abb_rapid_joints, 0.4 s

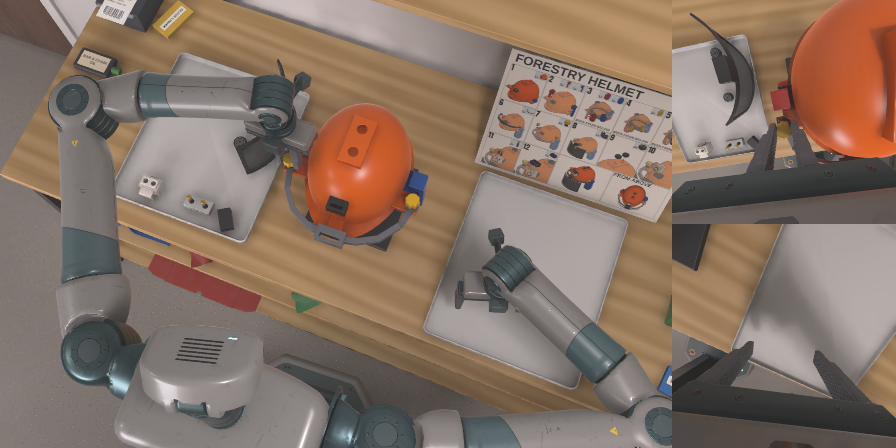R joints 72 72 -80 133 -99 89 46, 425 -361 98, 0 0 -100, 25 -97 0, 111. L joints 96 31 -88 108 96 -93 -108, 562 107 222, 0 0 -100, -9 -100 0, 26. Torso joints 701. Base. Camera 28 -255 1657, 28 15 -95, 32 -95 -6
T_ROB_R: MoveAbsJ [72.5,71.8,-80.3,132.8,-98.8,88.6,46.2], vmax, fine, tool0;
T_ROB_R: g_MoveTo 111.0;
T_ROB_L: MoveAbsJ [96.1,30.6,-87.6,107.8,96.4,-93.4,-108.0], vmax, fine, tool0;
T_ROB_L: g_MoveTo 26.0;
Set_torso [700.8];
Set_base [0.0,0.0,0.0];

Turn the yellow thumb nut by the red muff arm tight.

T_ROB_L: MoveAbsJ [95.0,30.3,-86.3,107.5,96.0,-94.9,-131.4], vmax, fine, tool0;
T_ROB_L: g_MoveTo 41.0;
Set_base [0.0,-0.2,0.0];
